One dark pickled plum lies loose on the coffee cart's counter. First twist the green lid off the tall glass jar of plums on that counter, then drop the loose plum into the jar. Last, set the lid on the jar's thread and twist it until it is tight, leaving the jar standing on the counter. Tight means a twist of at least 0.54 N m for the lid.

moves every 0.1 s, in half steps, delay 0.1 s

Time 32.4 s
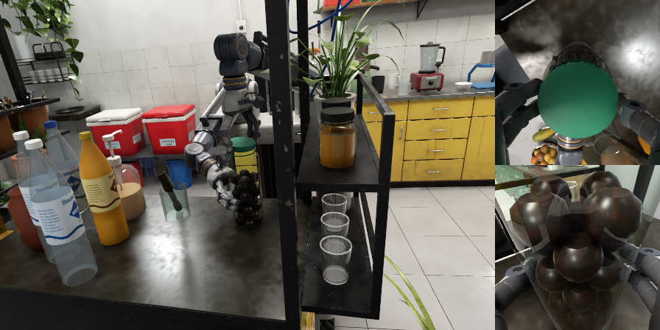C522 R490607454567534435430500428080t500453645i512550647m488550647e456579516 L490566452500600501433501425067t500544645i512459646m488459646e502512473

L502498502
L502488502
L502488502
L502490506
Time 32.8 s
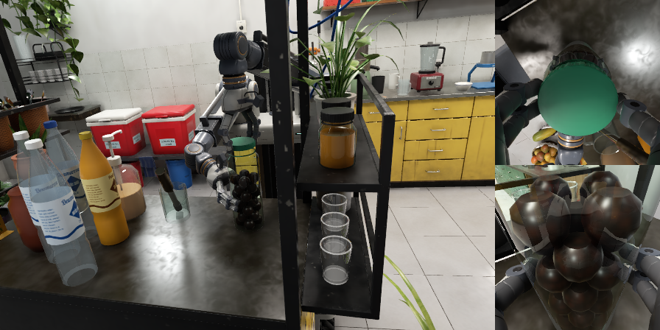C522 R490607454568534435430500428080t500453645i512550647m488550647e456579516 L490565452500600501433501425068t500544645i512459647m488459646e502511473

L502502506
L502510504
L502512502
L502510502
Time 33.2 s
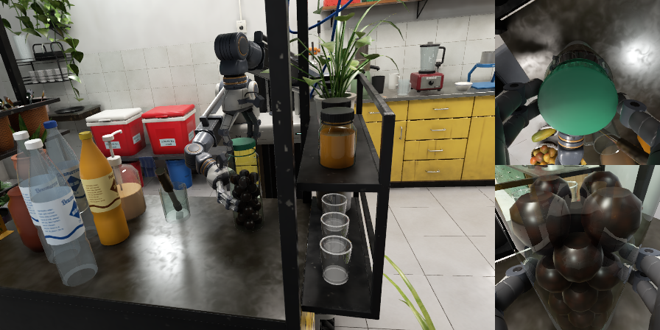C522 R490607454567534435430500428080t500453645i512550647m488550647e456579516 L491566453500600500433500425068t500544645i512459646m488459646e502512474

L502508502t500468494i500527494m500527494
hold
hold
hold
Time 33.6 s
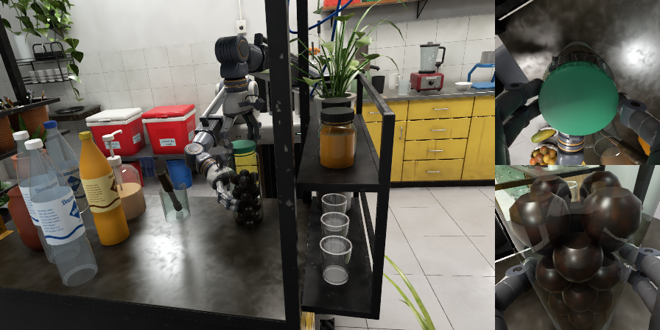C522 R490607454568534435430500428080t500453645i512550647m488550647e456579516 L491568453500600500433500425068t500545645i512460646m488460646e503513474

L500498502500516500500
L500500502500534500500
L502500502500554502500
L502500502500570502500
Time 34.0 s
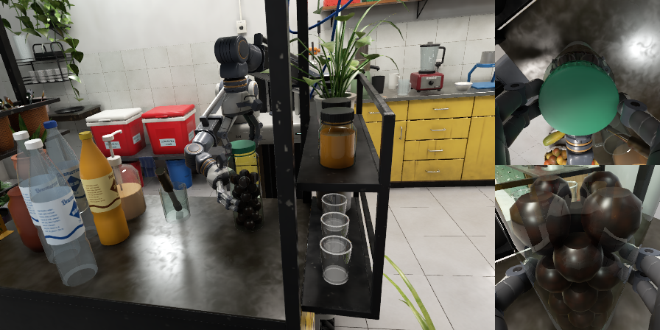C522 R490607454567534435430500428080t500453645i512550647m488550647e456579516 L491568453500600500419500442068t500545645i512460646m488460646e503513474

L500500502498590500500
L500500502498606500500
L500500502500612502500
L502500502500614502500
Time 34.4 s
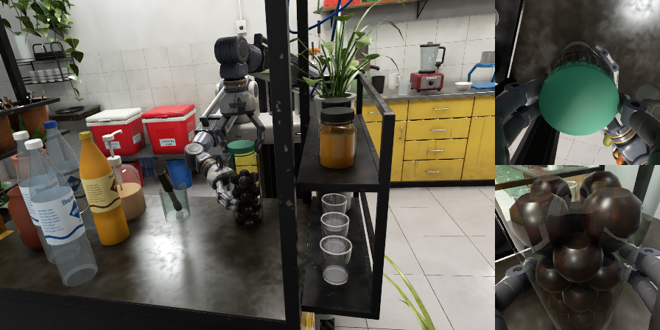C522 R490607454567534435430500428080t500453645i512550647m488550647e456579517 L491568452500600500400500509068t500545645i512460646m488460646e502514474

L502500504500614502500
L500500504498614502500
L500500504500614502500
L500500504500614500500
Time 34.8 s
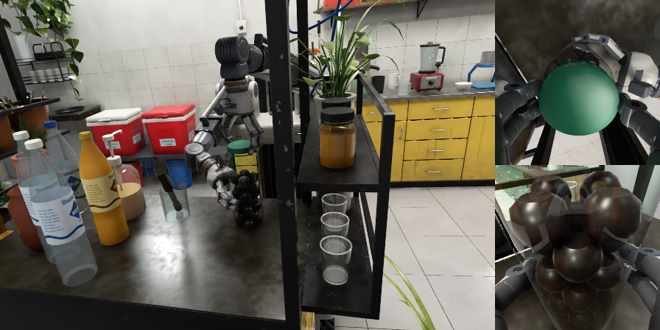C522 R490607454567534434430500428080t500453645i512550647m488549647e456579517 L491568452500600500430500572068t500545645i512460646m488460646e503514474

L502500504500614500500
R500498500500500500500 L502500504500614502500
L502500504500614502500
L502500502500614500500
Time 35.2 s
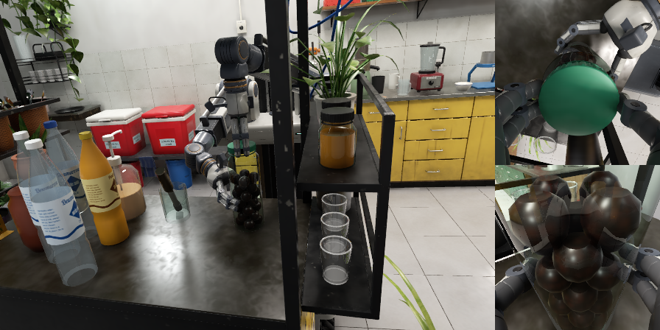C522 R490607454567534434430500429080t500453645i512549647m488549647e457579517 L490568452500600500515500599068t500545645i512460646m488460646e503514474

L502500502500614500500
L502500502500614500500
L504500504500614500500
L504500504500614500500
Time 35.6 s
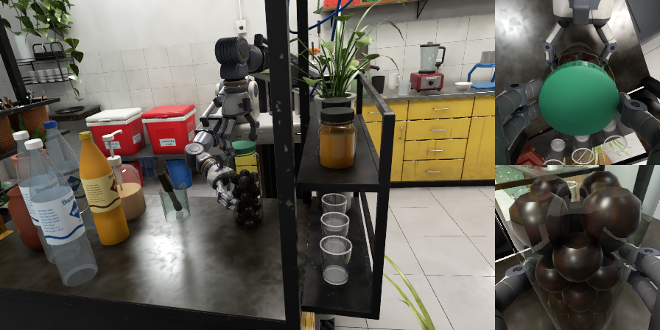C522 R490607454567534434430500429080t500453645i512549647m488549647e457579517 L490568452500600500576500565068t500545645i512460646m488460646e503514474

L504500502500614500500
L502500502498610500500
L502500502498600500500
L502500502500588500500
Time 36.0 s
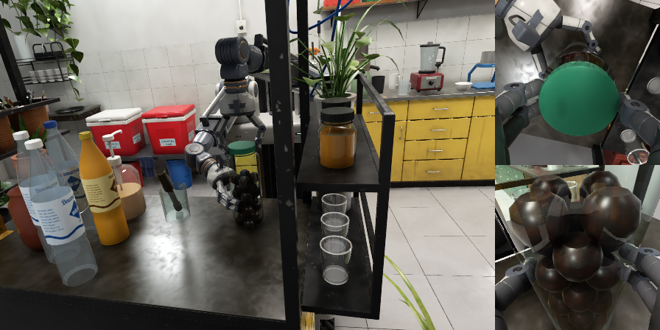C522 R490607454567534434430500429080t500453645i512549647m488549647e457579517 L490568453500600500600500491068t500545645i512460646m488460646e503514474

L504500500500572500500
L504500502500560500500
L504500502500548500500
R500498502 L502500502500540500500
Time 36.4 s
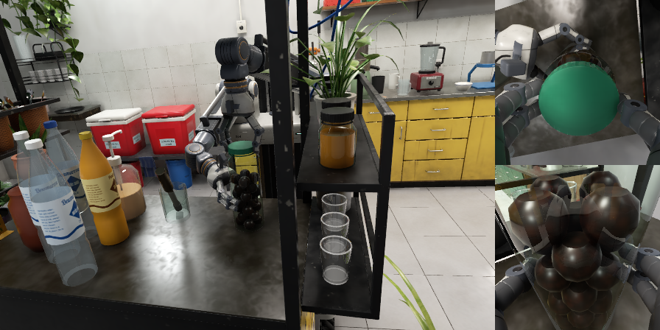C522 R490607454567534434429500429080t500452645i512549646m488549647e457579517 L491568453500600500584500445068t500545645i512460646m488460646e503514474

L502500500500534500500
L502500502500528500500
L502500502500520500500
hold
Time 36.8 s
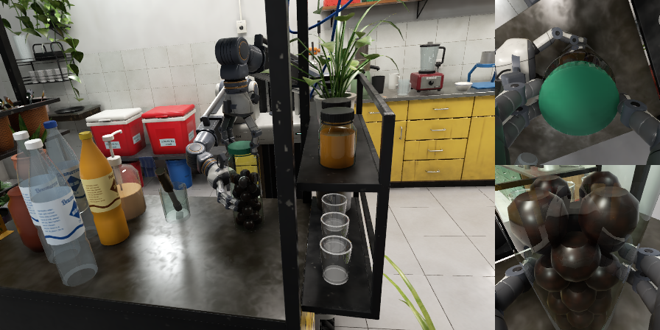C522 R490607454566534433428500430080t500452645i512549646m488549646e457579517 L491568453500600500572501430068t500545645i512460646m488460646e503514474

hold
L502500500498512500500
L502500500498518500500
L502500502500520500500
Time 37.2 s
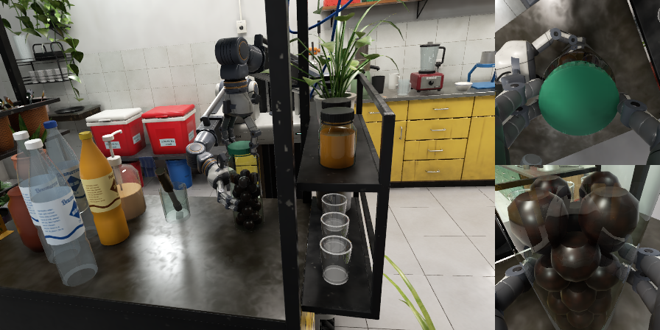C522 R490607454565534433428500431080t500452645i512549646m488549646e457579518 L490568453500600500568500427068t500545645i512460646m488460646e503514474

L502500502500518500500
L502500500500514500500
hold
hold
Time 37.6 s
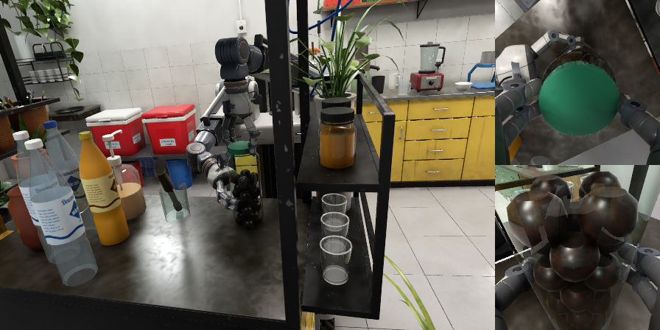C522 R490607454565534432428501431080t500452645i512549646m488549646e458579518 L490568453500600500564500423068t500545645i512460646m488460646e503514474

L502500502
Rt500525497i500481499m500482499 Lt500474496i500520497m500519497
Rt500509500i500494500m500494500 Lt500491500i500507500m500507500
Rt500499500i500501500m500501500 Lt500501500i500499500m500499500
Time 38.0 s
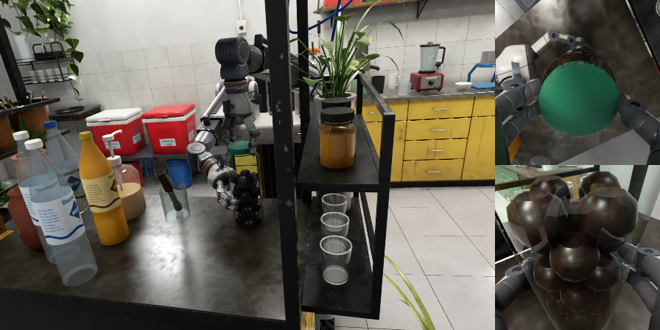C522 R490607454565534432427501431080t500452646i512549646m488549646e458579518 L491568453500600500564500423068t500545645i512459646m488460646e503514474

Rt500498500i500502500m500502500 Lt500502500i500498500m500498500
Rt500497499i500503500m500503500 Lt500503500i500497500m500497500
Rt500497499i500504500m500504500 Lt500504500i500497500m500496500
Rt500487499i500512500m500512500 Lt500511500i500487500m500486500
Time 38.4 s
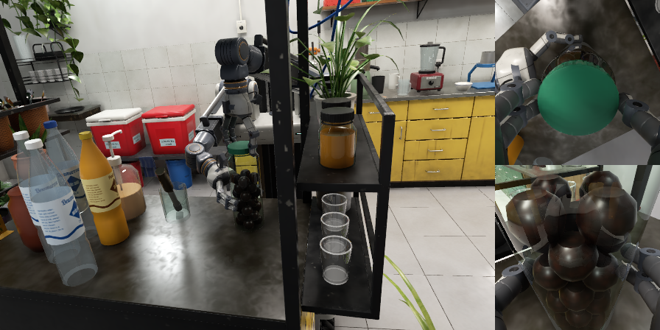C522 R490608454567534434430500429087t500448645i512552646m488552646e457579517 L490569453500600500562500421075t500548645i512455646m488456646e503514474

Rt500488500i500510500m500510500 Li500486500m500482500
Ri500507500 Li500489500m500487500
Rt500497500 Li500496500m500496500
Rm500501500
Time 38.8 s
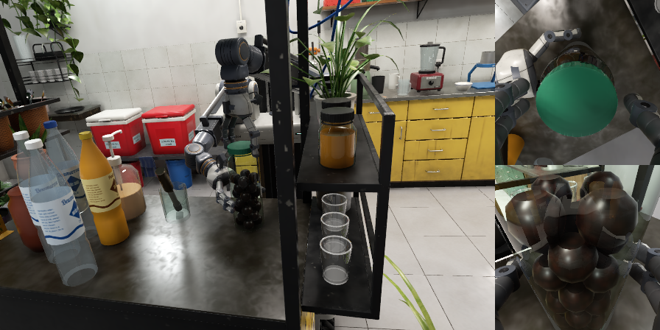C522 R490608454567534434430500428108t500436645i512562646m488561646e456579517 L491569453500600500561500421098t500558645i512443646m488441647e503514474

hold
hold
hold
R500496504 L502492502
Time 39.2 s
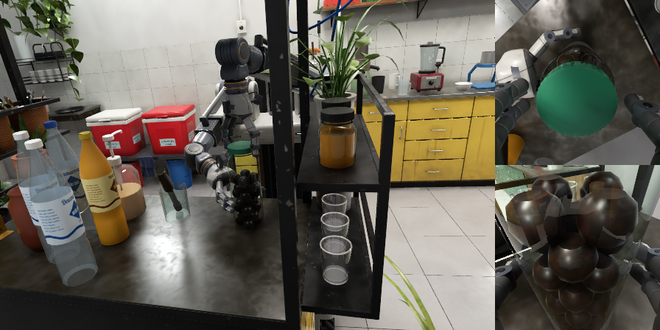C522 R490608454567534434430500428108t500437645i512562646m488562646e456579517 L491569453500600500561500421098t500558645i512443646m488442647e503514474

R489490513 L502470506498502502500
R476484526 L501448516494502503500
R463476539502500502500 L500444544487506507500
R454470546504500504500 L502456574483508511500
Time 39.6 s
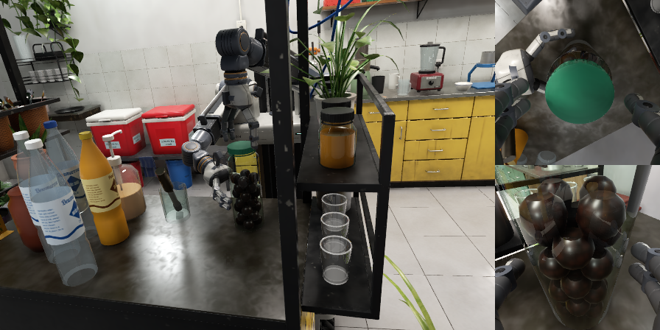C522 R486606457567534434430500429108t500437645i512562646m488562646e455578519 L490562454498600497560499420098t500558645i512443647m488442647e503510476

R450462552509500511500 L502472598479510514500
R452458552517500517500 L501484606477510516500
R461458541520500522500 L500494592481508512500
R471462530522500524500 L501498566485506509500
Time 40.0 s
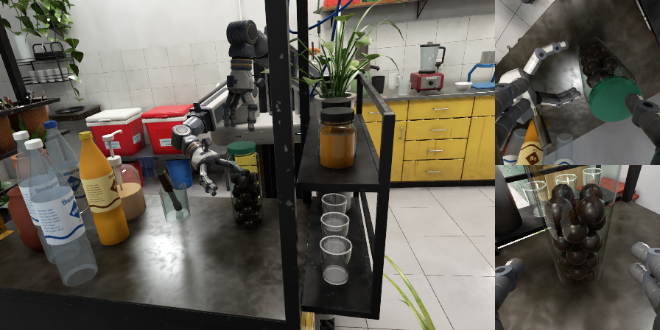C522 R476598468564546438430500429108t500437645i512562646m488562646e449568527 L490557474487598482555492417098t500558645i512443647m488442647e510507501

R478468520524500524500 L499500534492504505500
R485472515522500522500
R493482507515500515500
R500492504 L502498500
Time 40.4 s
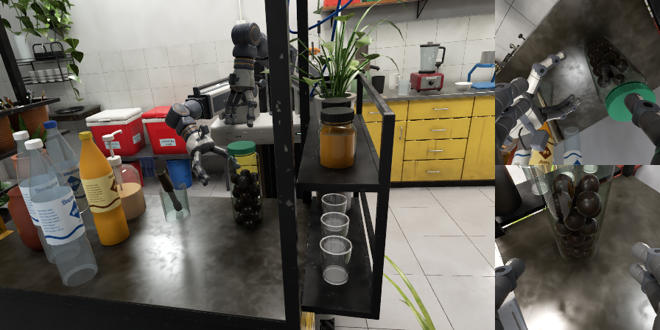C522 R471593472554565447430500429108t500437645i512562646m488562646e449552527 L490557480484596477553489416098t500558645i512443647m488442647e513509513

hold
hold
hold
hold
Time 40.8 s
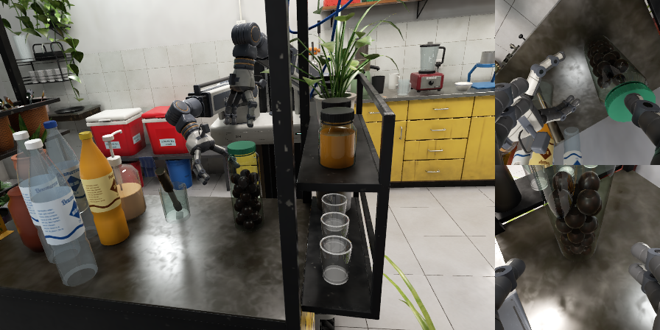C522 R471593472554566447430500429108t500437645i512562646m488562646e449552527 L490557480484596478553489416098t500558645i512443647m488442647e513509512

hold
L502500500
hold
hold
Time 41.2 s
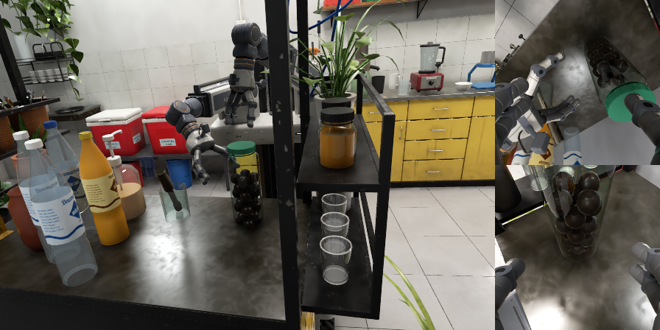C522 R471593472554566447430500429108t500437645i512562646m488562646e449552527 L490558480484596478553489416098t500558645i512443647m488442647e513509512

hold
hold
hold
hold
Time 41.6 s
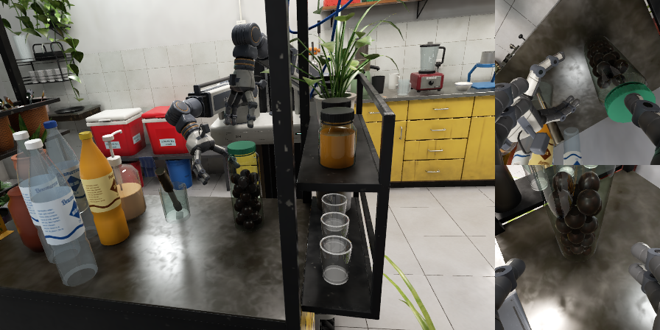C522 R471593472554566447430500429108t500437645i512562646m488562646e449552527 L490558480484596478553489416098t500558645i512443647m488442647e513509512

hold
hold
hold
hold
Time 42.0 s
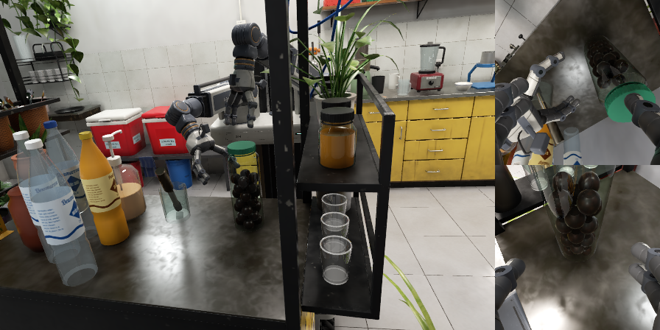C522 R471593472554566447430500429108t500437645i512562646m488562646e449552527 L490558480484596478553489416098t500558645i512443647m488442647e513509512

hold
hold
hold
hold
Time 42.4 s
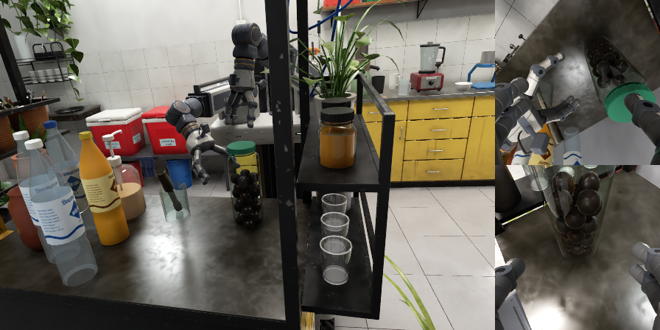C522 R471593472554566447430500429108t500437645i512562646m488562646e449552527 L490558480484596478553489416098t500558645i512443647m488442647e513509512

hold
hold
hold
hold
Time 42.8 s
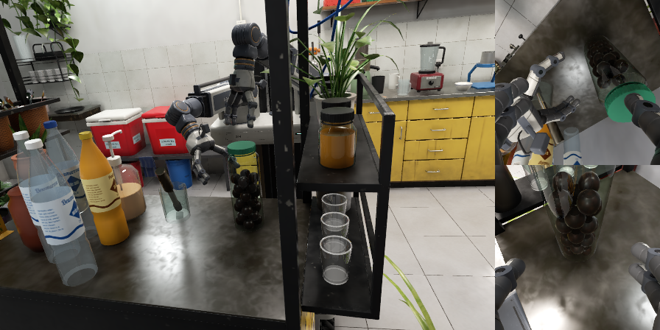C522 R471593472554566447430500429108t500437645i512562646m488562646e449552527 L490558480484596478553489416098t500558645i512443647m488442647e513509512

done
